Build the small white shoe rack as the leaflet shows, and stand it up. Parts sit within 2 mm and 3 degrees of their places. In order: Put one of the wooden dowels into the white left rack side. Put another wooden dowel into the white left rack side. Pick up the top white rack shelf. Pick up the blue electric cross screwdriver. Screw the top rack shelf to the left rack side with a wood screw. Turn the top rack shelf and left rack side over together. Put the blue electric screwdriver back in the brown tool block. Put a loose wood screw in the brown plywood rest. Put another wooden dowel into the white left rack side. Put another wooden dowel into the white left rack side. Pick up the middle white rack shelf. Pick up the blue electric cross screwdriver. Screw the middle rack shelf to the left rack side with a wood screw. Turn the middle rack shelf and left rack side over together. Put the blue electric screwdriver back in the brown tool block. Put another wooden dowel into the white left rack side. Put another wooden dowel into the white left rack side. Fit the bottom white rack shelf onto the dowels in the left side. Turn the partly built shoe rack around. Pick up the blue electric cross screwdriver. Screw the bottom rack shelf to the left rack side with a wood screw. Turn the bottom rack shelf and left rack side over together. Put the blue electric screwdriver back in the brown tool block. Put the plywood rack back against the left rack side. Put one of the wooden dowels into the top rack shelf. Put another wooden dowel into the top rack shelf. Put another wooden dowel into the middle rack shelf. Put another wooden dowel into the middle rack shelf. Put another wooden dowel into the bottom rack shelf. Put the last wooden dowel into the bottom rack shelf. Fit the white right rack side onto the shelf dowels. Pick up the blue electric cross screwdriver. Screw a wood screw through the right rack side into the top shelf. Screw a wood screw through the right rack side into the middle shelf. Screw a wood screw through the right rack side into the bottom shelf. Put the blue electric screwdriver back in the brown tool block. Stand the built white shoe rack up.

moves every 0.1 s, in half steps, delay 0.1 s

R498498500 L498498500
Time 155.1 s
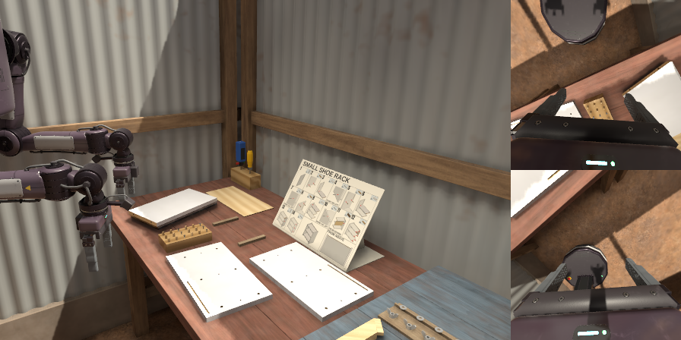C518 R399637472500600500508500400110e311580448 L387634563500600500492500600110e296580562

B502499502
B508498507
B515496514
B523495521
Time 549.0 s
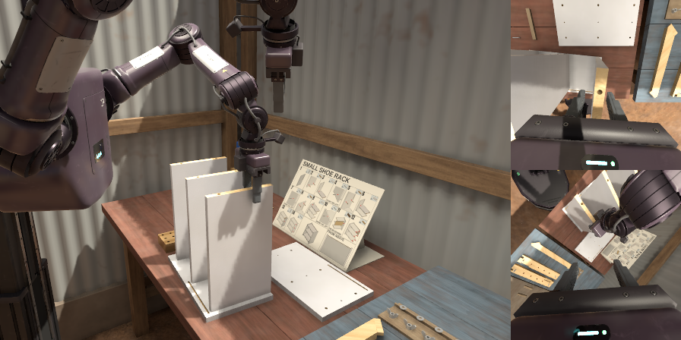C518 R512532458504591540509459591066e448482378 L497597489501600500549500413040e447500540

L475428524
L451454553
L426478579
L417494588500500502500
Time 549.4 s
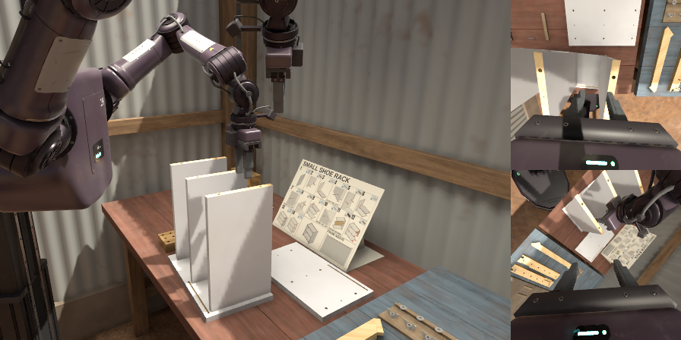C518 R512532457504591541509459591066e448482378 L489586497501600501549500413040e440495546

L422498581e431508572
L435500568e439510557
L449502552500500502500e452512545
L466508531
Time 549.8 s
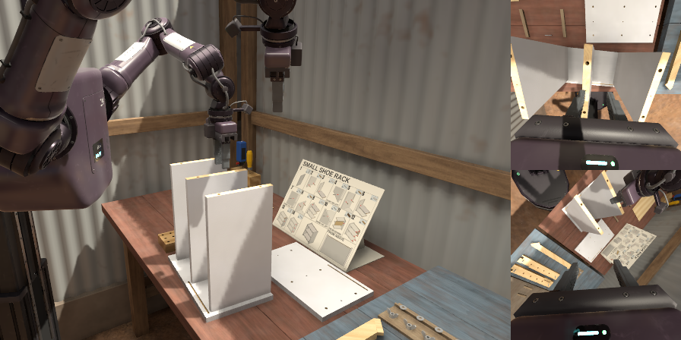C518 R511532458504591540509460591066e448482379 L474586514501600500549500413040e424497563

L480516517
L491522507
L496522503
L498514498
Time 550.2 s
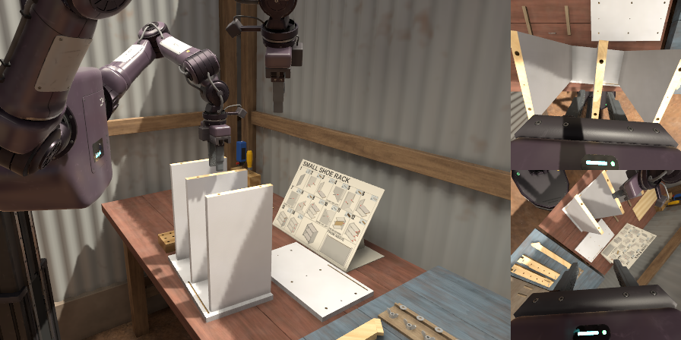C518 R512532458504591540509460591066e448482378 L471590517500600500549500413040e420500568

hold
hold
L498498498
hold
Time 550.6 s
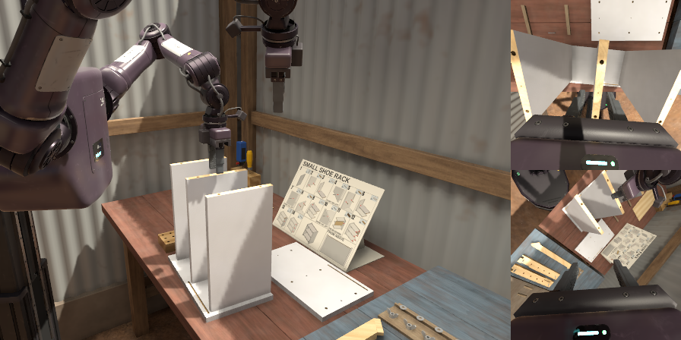C518 R512532458504591540509460591066e448482378 L470591517500600500549500413040e420500568

hold
L499522494
L501544490500502500500
L499554494
L500554498
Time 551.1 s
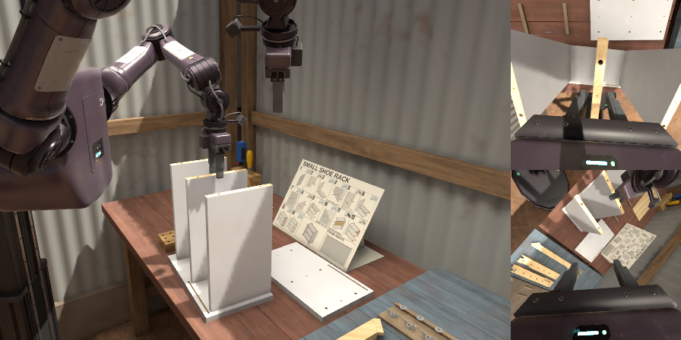C518 R512532458504591540509460591066e448482378 L471597516499600500548500412040e424503568

L498554500500500498500e521538507
L498550498e521538507
L496540499e519528503
L498528498e514522502
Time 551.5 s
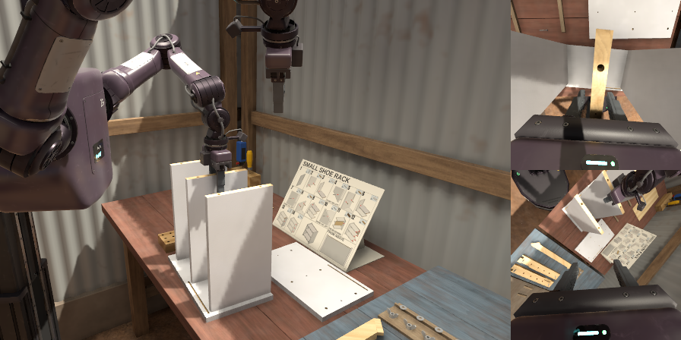C518 R512532458504591540509460591066e448482378 L471609516500600500548500412040e428510569

L498514498
hold
hold
L498498498500500500460
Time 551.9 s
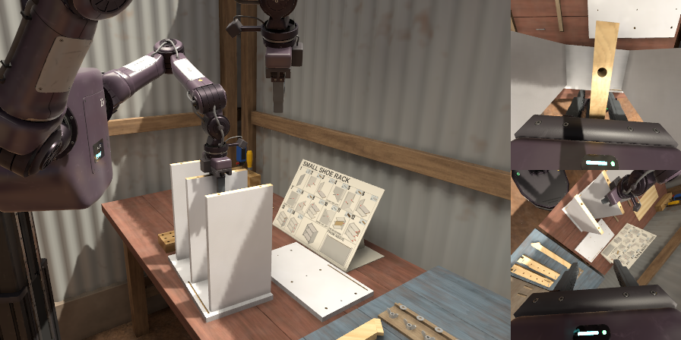C518 R512532458504591540509460591066e448482379 L471612516500600500548500412040e429512569

hold
hold
hold
hold
hold
